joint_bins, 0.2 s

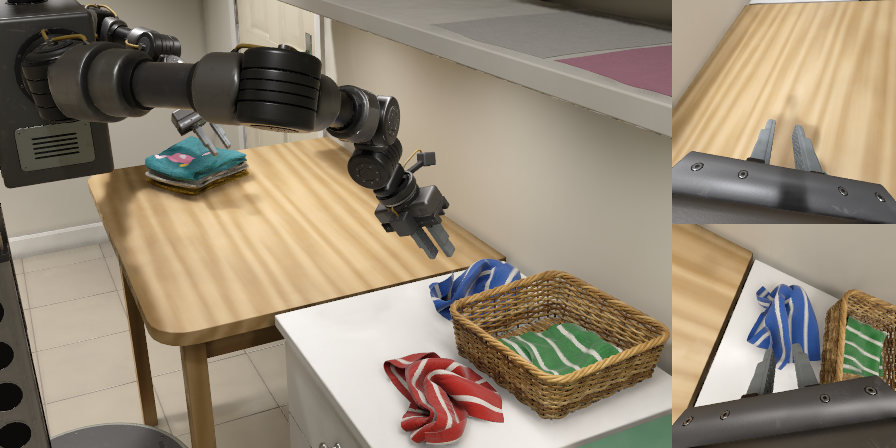R joints 100 58 -121 100 -45 -24 -86, 609 -455 113, 54 -11 -84, 43 -82 38, 24. L joints 69 68 -87 135 -38 -16 53, 425 213 132, 34 -61 -72, -94 -13 -33, 25. Torso joints 742. Camera -36 -1467 691, 37 83 -40, 91 -42 -2

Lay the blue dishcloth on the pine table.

126 119 125 123 127 133 107 57 128 128 128 128 128 128 128 58 128
